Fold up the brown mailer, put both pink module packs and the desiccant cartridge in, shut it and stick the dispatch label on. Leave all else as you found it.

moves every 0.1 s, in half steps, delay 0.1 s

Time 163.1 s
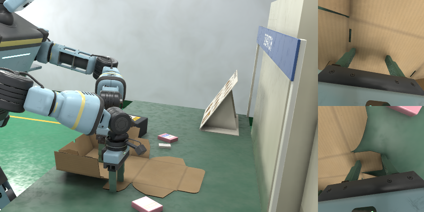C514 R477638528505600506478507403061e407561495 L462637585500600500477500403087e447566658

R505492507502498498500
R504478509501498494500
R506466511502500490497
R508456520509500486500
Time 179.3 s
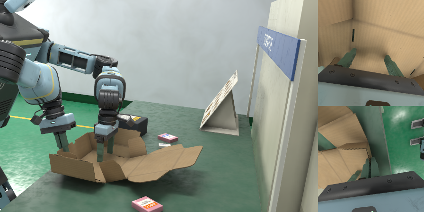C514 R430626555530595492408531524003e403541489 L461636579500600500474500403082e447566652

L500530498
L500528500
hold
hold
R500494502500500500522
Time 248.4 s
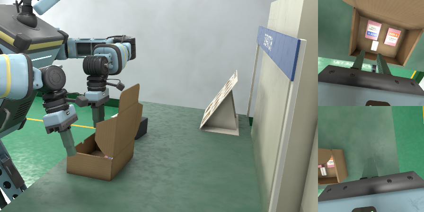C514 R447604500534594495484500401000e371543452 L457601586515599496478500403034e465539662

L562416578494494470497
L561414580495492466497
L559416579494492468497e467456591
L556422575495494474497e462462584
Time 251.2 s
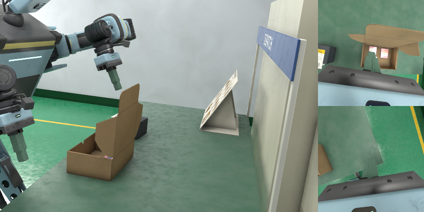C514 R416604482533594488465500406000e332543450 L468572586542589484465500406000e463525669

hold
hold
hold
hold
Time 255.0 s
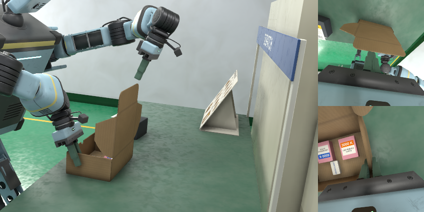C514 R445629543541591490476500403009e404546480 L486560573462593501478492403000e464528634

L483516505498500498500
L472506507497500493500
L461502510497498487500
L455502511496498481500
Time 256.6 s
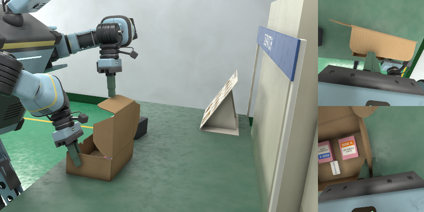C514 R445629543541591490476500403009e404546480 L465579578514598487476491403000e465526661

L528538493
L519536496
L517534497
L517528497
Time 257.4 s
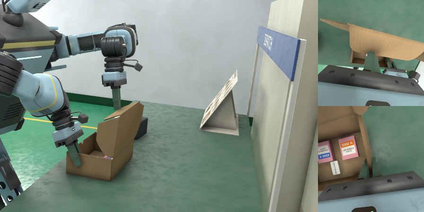C514 R445629543541591490476500403009e404546480 L468584579515598486476490403000e465528665

L536420552480478506540
L569444553474458507540
L596474548470438508540
L611500545467424510540
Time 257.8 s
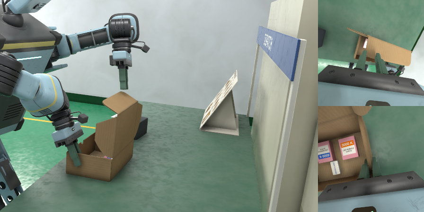C514 R445629543541591490476500403009e404546480 L479569590516595473498473404040e460528682

L614520540469420510540e489530543
L605536534471428510526e492526531
L568572516480454506500
L529600500492480500500
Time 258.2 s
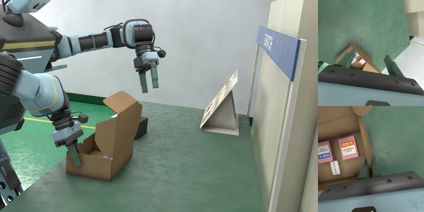C514 R445629543541591490476500403009e404547480 L502575599525590464550456425087e458535689

L491588492
L468558496
L449530502500500500500
L438512504e491498516
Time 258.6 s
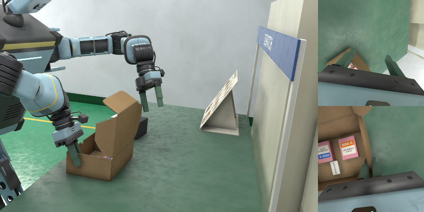C514 R445629543541591490476500403009e404546480 L499591598527589463553454428087e458541691

L434506493e494494509
L435504481e501492494
L440502465
L452500455
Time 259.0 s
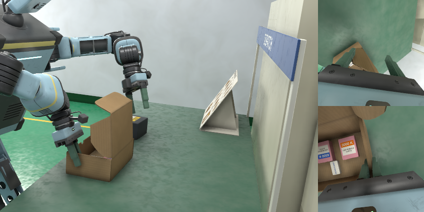C514 R445629542541591489476500403009e404546480 L485592596527589464553455428087e458540690

L472496458
L490494467
L504492501
L512494529
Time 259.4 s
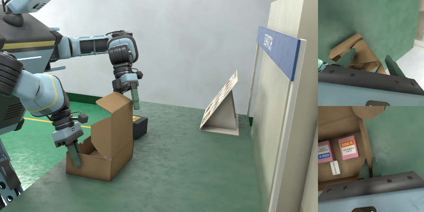C514 R445629542541591490476500403009e404546480 L480592588527589464553455428087e460539686

L510496529
hold
hold
hold
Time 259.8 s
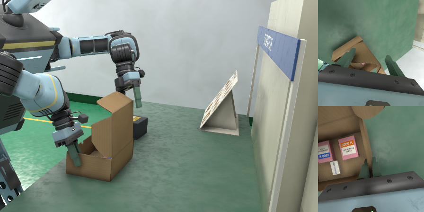C514 R445629543541591490476500403009e404546480 L482591593527589463553455428087e459539689

hold
hold
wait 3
R500500500500500500531 L500498502
L502490509
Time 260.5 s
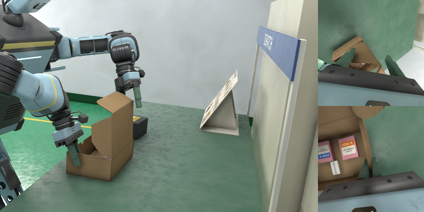C514 R445629543541591490476500403011e404546480 L482591593527589464553455428087e459539689

L503484517
L502488513
R498496500 L499494504500502500500
R491478502
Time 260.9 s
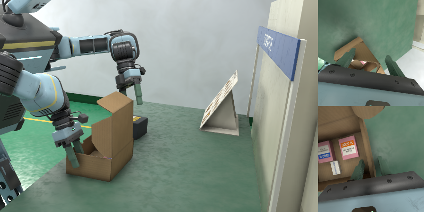C514 R445628543541591490476500403040e404546480 L482588596527589463553455428087e458539691

R484454501500500500540
R475430483500500500540 L500500500
R468416459500500500540e447436459
R469424424502502500534 Le500494500
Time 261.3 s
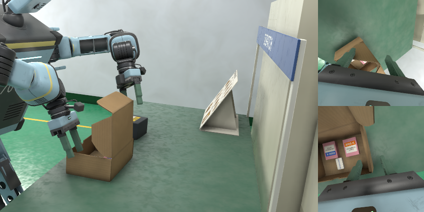C514 R440614539541590490476500403068e397536475 L483588596527589463552455428087e458539691

R478438398508508502500
R507442397528532504500
R536438413548556504500
R557440432562572505500
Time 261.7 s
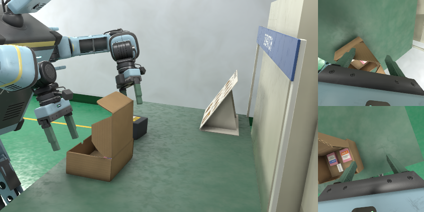C514 R441601518539592499454518413088e373533459 L482588595527589463552454428087e457538691

R568444449566576505500e459512481
R583456472555562503500e504504501
R594468499538544502500e543502517
R575486532522524502500e560498527
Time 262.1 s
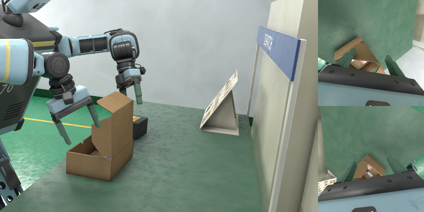C514 R458591511540590519422544456088e372535458 L482588595527589463552455428087e457538691

R548496557506508499500e557490530
R525498566
R511500568
R506500562
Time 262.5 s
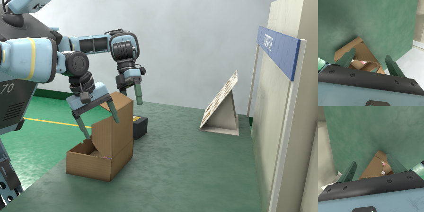C514 R465590524541589520420545460088e383533464 L482588595527589463552455428087e457538691

R503500556500500500500 L498500498
R498500549 L490500490
R495502544 L481502482
R494502538e519488518 L479502475
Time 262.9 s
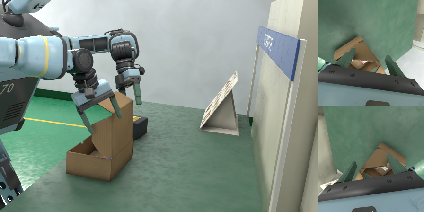C514 R465590536541589520420545460088e390532469 L481589594527589463552455428087e458538690

R497502536 L479502471
R501500535 L484500468
R502502531500500500496 L488502469500500500496
R497506524 L488506479
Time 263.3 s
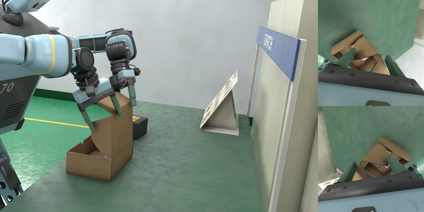C514 R465590543541589520420545460084e394530473 L477589587527589464552455428084e461537684

R486514518500500500493 L481512492498498500493
R480518510 L477518501
R474524505 L478520506
R471532502 L474530509
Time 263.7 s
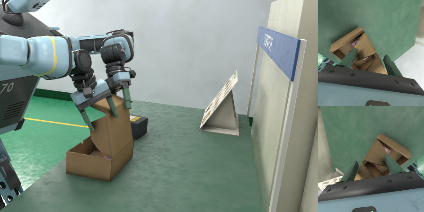C514 R461594545541589520420546460078e394531473 L473592587527589464553454428077e461538683

R468542506 L468540508
R470548506 L470546508e501514504
R474550507e502516498 L474548507
R478552506e504518499 L481546504
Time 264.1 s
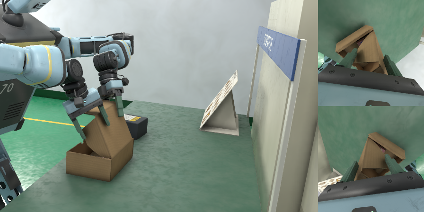C514 R455603547541589520420546461078e393535471 L466602589527589464553454428077e462542684

R485542503 L485540503502504502513
R491514492 L496520509513518505500
R496472481497496504490 L508488512525532505500
R488436469491482506490 L514470513537546510500
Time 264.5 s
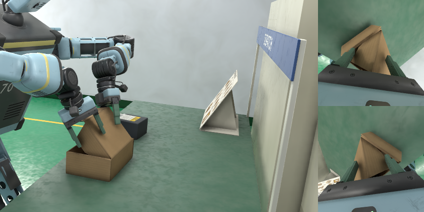C514 R453605545540589520420545459077e392536470 L465606590521593469544463418090e462541682

R477416465483466511460 L515468515543558517500
R462410474472444519460 L521470508546560526500
R450416494463428523460 L525476497547558532500
R444440534461430521460 L524478480541556537500
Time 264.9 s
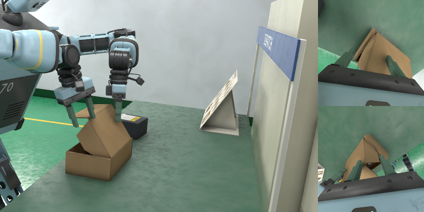C514 R445587540523596514439525425038e388523470 L470599592496600499507499400090e466535668

R445468570467442514462e547446569 L517482465535550538500
R449490592474454507500e557456583 L504492440520536533500
R454504597479464504500e558468587 L490502418503520527500
R462520598485476501500e559480592 L482508410490508518500
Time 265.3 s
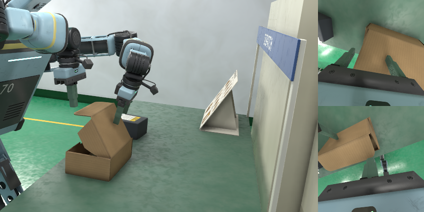C514 R434583558514599499470504405000e399514487 L471597580473595518477512403090e468538644

R471532592492486500500e552490586 L476514418483502513500
R479532573498494502500 L470520447484498507500
R488524551 L468528477489498502500
R495512525 L469532494
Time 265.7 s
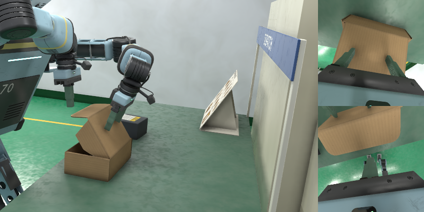C514 R429589574513599496476499403000e408513503 L465601568467594509476501403090e468543637

L473530503
L485520503
hold
R500500500
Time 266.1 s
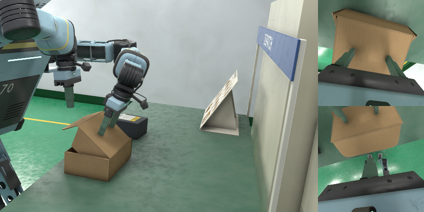C514 R429590575513599497476500403000e408513503 L462605568467594508476500403090e468545638

L500504500500500500500
hold
hold
R511516496500498500500 L498504502
R524534495 L498506502
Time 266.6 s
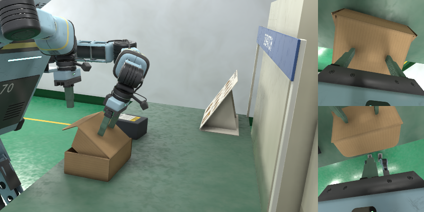C514 R429590575513599497476500403000e409514503 L462605568467594508476499403090e468545639

R532546494500500498500
R534548493499500496500
R528544493498500491500
R524538495497500485500
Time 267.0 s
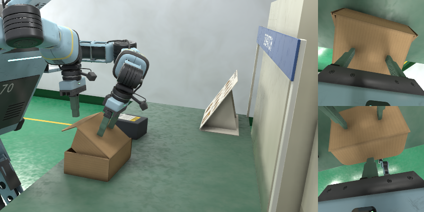C514 R436600573515599496477500403000e412520504 L461605568467594508476499403090e468545639

R524534495495500476500e506496520
R528530491491500472500
R532524492493500474500
R532520492497500483500
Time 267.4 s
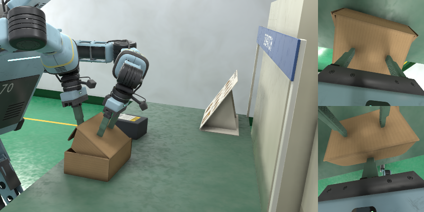C514 R441607572532594492477499403000e414520509 L461605568467594508476500403090e468545639

R520518494500500492500 L498506502
R505518497499500496500 L495510503
R496518501 L493514503
R493518503 L493516503
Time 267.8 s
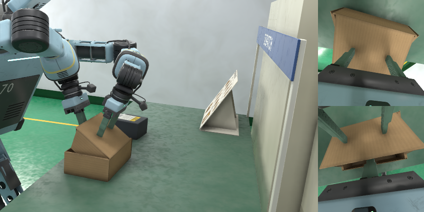C514 R443611571538592491477500403000e415522510 L461606568467594508476500403090e468546639

R494518501 L493516503
R494518501 L493516503
R491518502 L493516503e500500500
R487514503 L495516503
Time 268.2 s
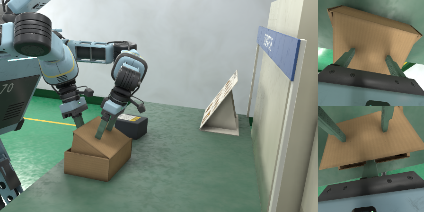C514 R442615572538592491477500403000e416525511 L459609568467594508476500403090e468546639

R476500505
R463486501502500502500 L498508502
R455472470503500515500 L498516502
R450464437505500526500e456470414 L493526503500500498500
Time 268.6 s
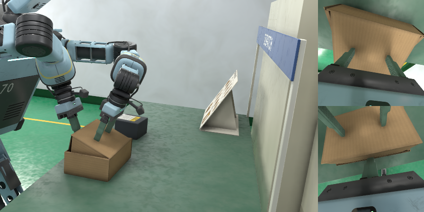C514 R435614572536593492477500403000e414523508 L459610569467594508476500403090e468547639

R458466408506500530500e438474391 L493532503500500492500
R473472394507500528500e426488381 L496534501498500487500
R488480387507500524500e419502386 L498532502497500487500
R499486384504500519500e417510397 L498530502498500489500
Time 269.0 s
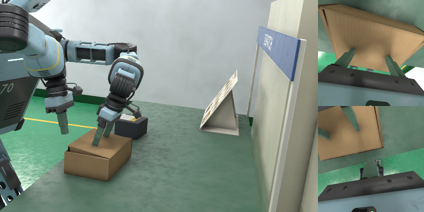C514 R428607552517598496477500403000e399520483 L457616569473596506476500403090e468548640

R506488383503500517500e419512416 L500518502
R511488388503500515540 L500512502
R538480412501500504500 L502494502500500500500
R572470439498500491500 L504472509500500500460
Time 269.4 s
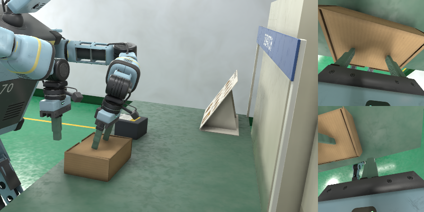C514 R430604527506600499477501403010e383523468 L457618569476597505476500403090e468548641

R594462460491500474500e497486504 L523448539493498496460
R604462472488500461500e504478511 L539440569487498493460
R604462478488500459500 L551444590483498492460
R598464479491502463500 L554450595481498492460e482476627
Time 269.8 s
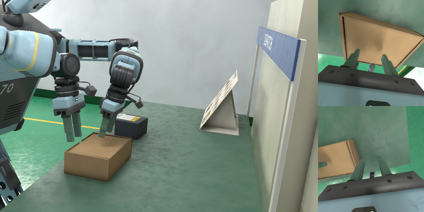C514 R450597518527596494477500403040e384520469 L463607579480598498477494403049e468542659

R577472483495500476500 L554454595482498490460
R553482488497500487500 L551456588484498491472
R526494495 L540470572487498495500
R508496500 L527476546491500496500
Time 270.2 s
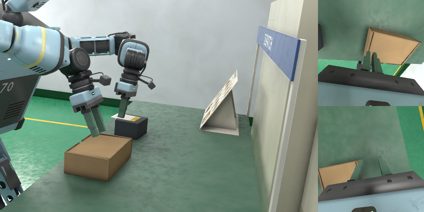C514 R465591515541591490477500403040e387520471 L474597599487598484478482404000e462540683

L512488523496500497500
hold
L502500500
hold
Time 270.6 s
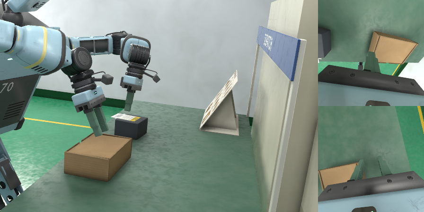C514 R465591515541591490477500403040e387520471 L477595604488598481478479405000e460540687

hold
hold
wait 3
B500500501
B494496509
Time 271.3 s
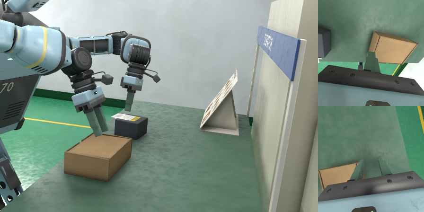C514 R465591515541591490477500403040e387520471 L477595604488598482478479405000e460540687

B484489525
B472482543
B464476555
B460473561
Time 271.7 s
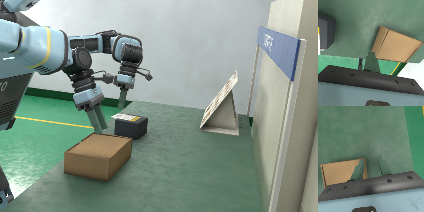C514 R462591526542591495488500401040e389520474 L463595616490598480489479403000e437540696

B462473559
B468477551
B477484537
B488493519
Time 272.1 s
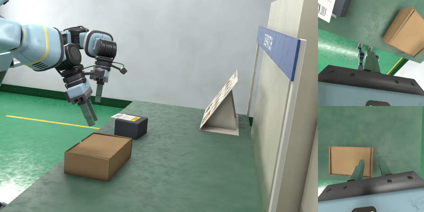C514 R454591539542591501503500400040e391520477 L441595628494598479504479402000e403540704

hold
hold
hold
hold
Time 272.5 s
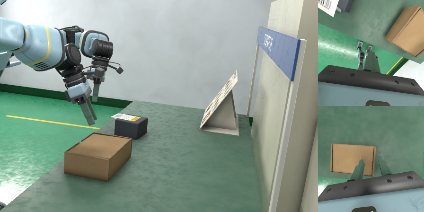C514 R455591541542591502504500400040e391520477 L441595629494598479505479402000e402540705

hold
hold
hold
hold
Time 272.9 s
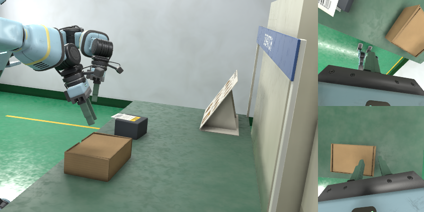C514 R454591541542591502504500400040e391520477 L441595629494598479505479402000e402540704

hold
R508506502507506514460 L508504520505506495540
R518514504515514528500 L516510540511516486500
R525518507523520546500 L524514554522534472500
